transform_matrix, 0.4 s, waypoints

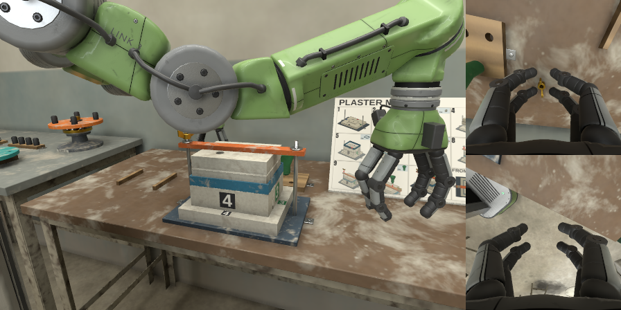R 428 -396 159, -1 0 -100, 84 -55 -1, 48, tips 18 -32 147, 18 32 147, -18 31 147, -18 -31 147. L 541 279 77, -1 1 -100, -63 78 1, 20, tips 19 18 146, 18 -18 147, -18 -18 147, -18 18 146. Base. Camera -16 -555 371, 59 75 -29, 78 -62 -4
right matrix: 0.546 0.838 -0.010 0.428 0.838 -0.546 0.000 -0.396 -0.006 -0.009 -1.000 0.159; gripper: 0.048; thumb: 0.018 -0.032 0.147; index: 0.018 0.032 0.147; middle: -0.018 0.031 0.147; ring: -0.018 -0.031 0.147
left matrix: -0.779 -0.627 -0.006 0.541 -0.627 0.779 0.008 0.279 0.000 0.010 -1.000 0.077; gripper: 0.020; thumb: 0.019 0.018 0.146; index: 0.018 -0.018 0.147; middle: -0.018 -0.018 0.147; ring: -0.018 0.018 0.146
base: 0.000 0.000 0.000

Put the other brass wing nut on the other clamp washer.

right matrix: 0.546 0.838 -0.004 0.422 0.838 -0.546 -0.002 -0.394 -0.003 -0.002 -1.000 0.163
left matrix: -0.779 -0.627 0.000 0.536 -0.627 0.779 0.006 0.281 -0.004 0.004 -1.000 0.080
base: 0.027 -0.010 0.000
